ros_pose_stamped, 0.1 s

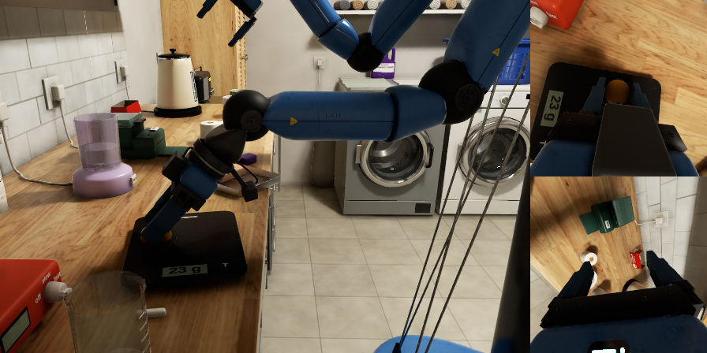R 667 -236 320, 67 -2 -74, 74 -9 67, 94. L 699 341 39, 66 13 -74, 20 -98 0, 46. Camera 504 965 338, 4 -94 -33, -100 -4 -1
right_pose: {position: {x: 0.6673, y: -0.2356, z: 0.3196}, orientation: {x: 0.692, y: 0.626, z: 0.258, w: 0.251}}
right_gripper: {position: 0.0940}
left_pose: {position: {x: 0.6993, y: 0.3413, z: 0.0392}, orientation: {x: -0.929, y: -0.093, z: -0.357, w: 0.035}}
left_gripper: {position: 0.0459}

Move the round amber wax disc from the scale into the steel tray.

right_pose: {position: {x: 0.6674, y: -0.2356, z: 0.3196}, orientation: {x: 0.692, y: 0.626, z: 0.257, w: 0.251}}
left_pose: {position: {x: 0.6995, y: 0.3414, z: 0.0388}, orientation: {x: -0.929, y: -0.093, z: -0.357, w: 0.034}}
left_gripper: {position: 0.0069}
